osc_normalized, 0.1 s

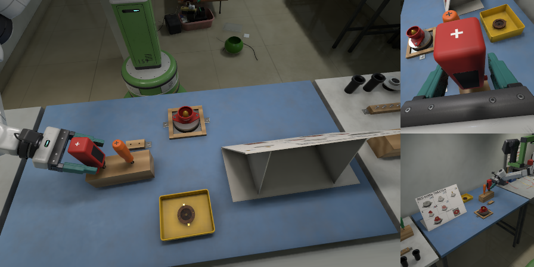R 855 -27 149, 8 85 -52, 99 -10 -1, 70. Base. Camera 1116 232 638, -52 6 -85, 12 99 -1

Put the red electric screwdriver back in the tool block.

[0.000, 0.000, 0.000, 0.000, 0.000, 0.000, -0.70, 0.000, 0.000, 0.000]
